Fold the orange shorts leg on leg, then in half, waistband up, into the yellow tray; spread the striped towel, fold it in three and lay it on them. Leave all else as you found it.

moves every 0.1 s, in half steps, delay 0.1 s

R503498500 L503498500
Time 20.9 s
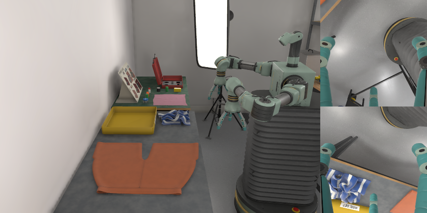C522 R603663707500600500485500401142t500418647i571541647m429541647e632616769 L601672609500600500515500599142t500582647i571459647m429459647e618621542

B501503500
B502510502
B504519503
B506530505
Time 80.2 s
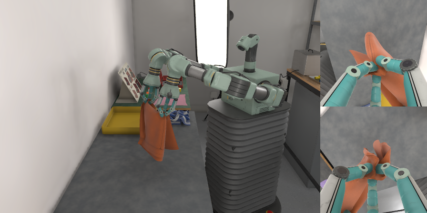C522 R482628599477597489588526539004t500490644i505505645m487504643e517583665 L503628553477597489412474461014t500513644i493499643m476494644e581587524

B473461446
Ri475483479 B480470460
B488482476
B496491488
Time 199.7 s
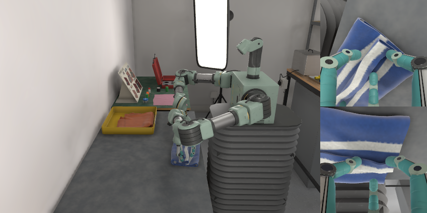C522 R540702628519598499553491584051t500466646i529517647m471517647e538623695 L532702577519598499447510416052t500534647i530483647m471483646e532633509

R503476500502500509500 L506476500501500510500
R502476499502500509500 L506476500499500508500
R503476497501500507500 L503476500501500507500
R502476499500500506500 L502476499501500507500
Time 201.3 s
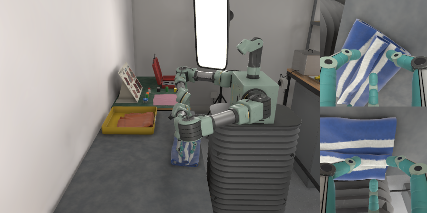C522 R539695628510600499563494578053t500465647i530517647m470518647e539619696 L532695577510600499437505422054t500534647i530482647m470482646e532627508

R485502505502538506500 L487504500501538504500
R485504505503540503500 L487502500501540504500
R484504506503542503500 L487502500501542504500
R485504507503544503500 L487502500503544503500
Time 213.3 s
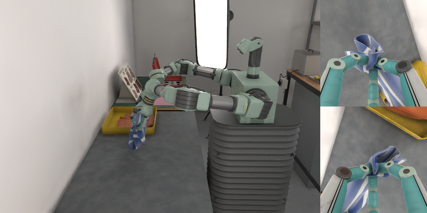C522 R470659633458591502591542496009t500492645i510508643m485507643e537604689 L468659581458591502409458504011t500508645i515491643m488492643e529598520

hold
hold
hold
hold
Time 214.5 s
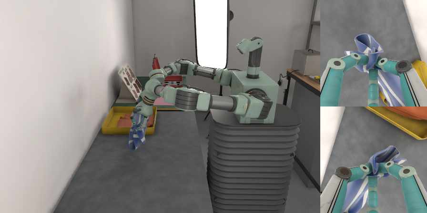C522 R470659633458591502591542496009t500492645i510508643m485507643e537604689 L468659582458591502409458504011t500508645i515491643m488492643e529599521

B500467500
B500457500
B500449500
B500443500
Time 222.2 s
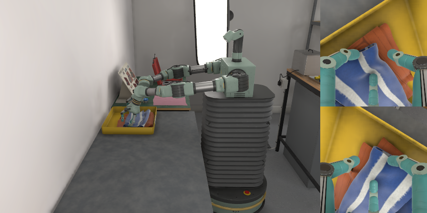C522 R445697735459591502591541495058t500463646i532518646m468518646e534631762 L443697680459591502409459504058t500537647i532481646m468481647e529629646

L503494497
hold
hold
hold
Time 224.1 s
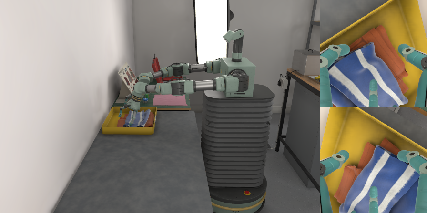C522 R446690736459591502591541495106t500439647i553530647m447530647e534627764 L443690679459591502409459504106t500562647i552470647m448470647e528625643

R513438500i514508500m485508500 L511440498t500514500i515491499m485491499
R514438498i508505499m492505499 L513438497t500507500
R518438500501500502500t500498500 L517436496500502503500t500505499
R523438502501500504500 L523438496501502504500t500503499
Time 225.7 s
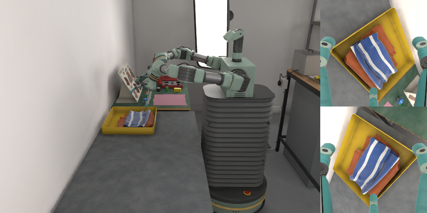C522 R474651739450587502587550495142t500418647i571541646m429541646e544601793 L471651672450587503414450504142t500582646i571459646m429459647e537596612

R581464512 L580464479500500503500
R580468513500500503500 L578468480500500503500
R576472511500500503500 L575472480500500503500
R573476511500500503500 L571476481500500503500
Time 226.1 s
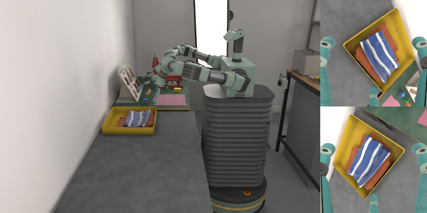C522 R487645741448585503585552496142t500418647i571541646m429541646e550596801 L484645669448585503415448504142t500582646i571459646m429459647e542591603

R566480509 L565480483500500503500
R558482508501500502500 L556482486
R539488506 L539488490
L522492494500500500500
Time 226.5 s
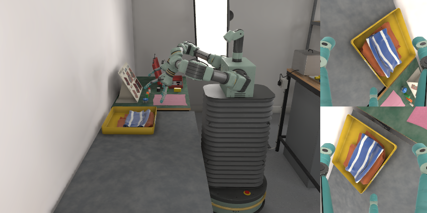C522 R498642743447585503584553496142t500418647i571541646m429541646e555593806 L495642666447584503416446505142t500582646i571459646m429459647e547588598

hold
hold
L500498500
hold
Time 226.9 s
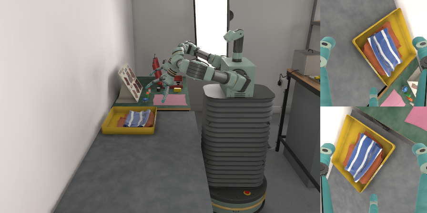C522 R499642743447585503585553496142t500418647i571541646m429541646e556593807 L496642665447585503416447504142t500582646i571459646m429459647e548587597

hold
hold
R500496497 L500498500
L498498501
hold
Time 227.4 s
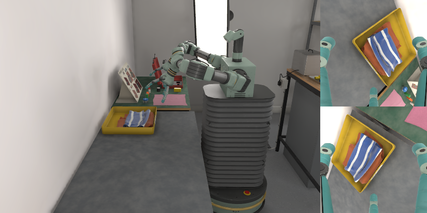C522 R499642743447585503585553496142t500418647i571541646m429541646e556592807 L496642665447585503416447504142t500582646i571459646m429459647e548587597

hold
hold
hold
hold
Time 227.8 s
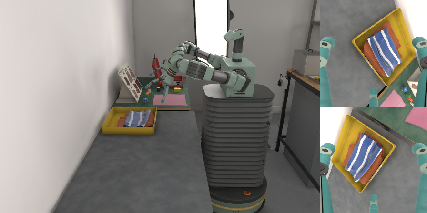C522 R499642743447585503585553496142t500418647i571541646m429541646e555592807 L495642666447585503416447504142t500582646i571459646m429459647e547587597

hold
hold
hold
hold
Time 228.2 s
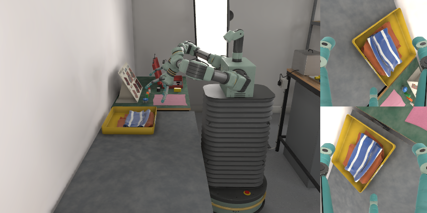C522 R499642743447585503585553496142t500418647i571541646m429541646e555592807 L495642666447585503416447505142t500582646i571459646m429459647e547587597

done
